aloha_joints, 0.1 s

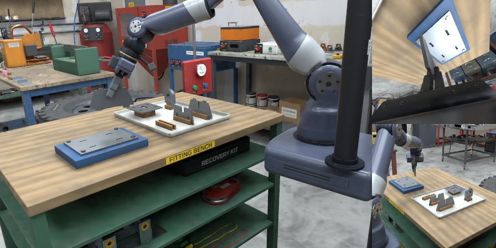R joints -28 45 61 23 49 -43, 604 369 168, 26 47 -84, -87 50 1, 6. Torso joints 503. Base. Camera -311 960 393, 67 -68 -31, -72 -69 -5
[-0.497, 0.786, 1.058, 0.397, 0.847, -0.748, 0.05, 0.503, 0.000, 0.000, 0.000]

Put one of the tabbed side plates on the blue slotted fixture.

[-0.509, 0.861, 0.924, 0.448, 0.955, -0.894, 0.00, 0.503, 0.000, 0.000, 0.000]
